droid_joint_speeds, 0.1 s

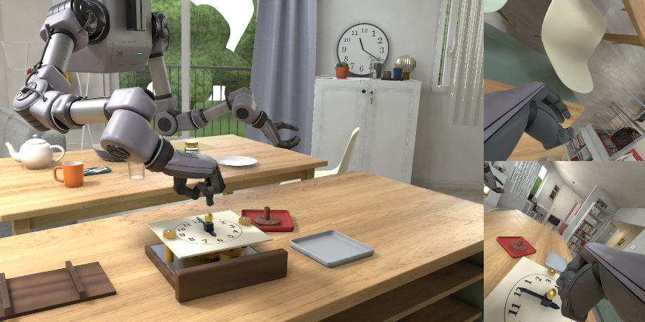R joints 20 50 72 95 -66 -58, 547 -503 992, 23 26 -94, 75 57 34, 0, tips 22 42 81, 21 50 125, 5 44 75, -11 40 66, -27 37 59. L joints 4 4 111 154 69 34, 557 308 998, 84 55 4, -3 -2 100, 17, tips 15 -31 124, 22 -62 125, 5 -63 125, -12 -63 121, -32 -64 109. Torso joints 536. Base. Camera 890 -1374 1301, -29 93 -23, 95 31 2

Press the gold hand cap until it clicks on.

[0.01, -0.02, -0.02, -0.01, 0.00, -0.01, 1.00, 0.000, 0.000, 0.000, 0.004, -0.009, 0.001, 0.000, 0.000, 0.000, 0.000, 0.000, 0.000, 0.000, 0.000, 0.000, 0.00, 0.00, 0.00, 0.00, 0.00, 0.00, 0.83, 0.000, 0.000, 0.000, 0.000, 0.000, 0.000, 0.000, 0.000, 0.000, 0.000, 0.000, 0.000, 0.000, 0.000, 0.000, 0.000, 0.000, 0.000, 0.00]
